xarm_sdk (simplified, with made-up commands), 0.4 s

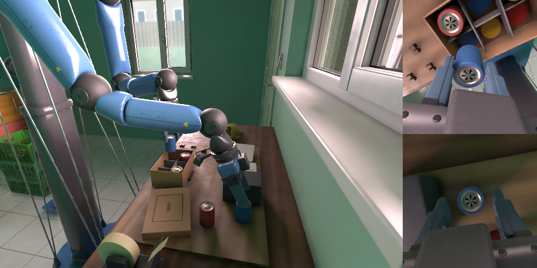R 658 -188 900, 41 0 -91, 0 -100 0, 60. L 366 50 950, 0 0 -100, -64 -77 0, 42. Base. Camera 643 -684 1282, -19 90 -38, 98 20 -1
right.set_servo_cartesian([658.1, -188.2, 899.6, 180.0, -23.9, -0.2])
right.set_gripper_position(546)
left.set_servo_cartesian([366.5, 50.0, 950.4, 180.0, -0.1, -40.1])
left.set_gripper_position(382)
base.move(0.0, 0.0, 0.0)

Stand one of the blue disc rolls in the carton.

left.set_servo_cartesian([367.8, 49.6, 920.5, 180.0, -0.1, -40.0])
left.set_gripper_position(302)
base.move(-0.1, 0.0, 0.0)
